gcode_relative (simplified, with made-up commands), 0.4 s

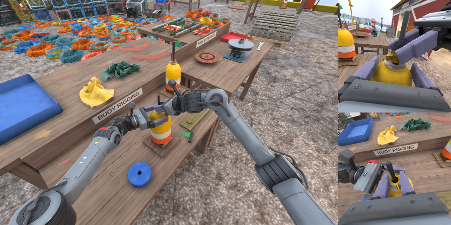R 730 -117 974, 66 49 -57, 59 -81 0, 30. L 732 -122 928, 26 -96 -8, -97 -26 0, 92. Base. Head -16 46. Camera 238 -22 1447, 67 -19 -72, -28 -96 0

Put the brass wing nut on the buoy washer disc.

T1 G91 G1 X0.9 Y0.2 Z-0.1 A0.1 B0.1 C-2.0 S69.8
T2 G91 G1 X0.0 Y0.0 Z0.0 A0.0 B0.0 C0.0 S79.0
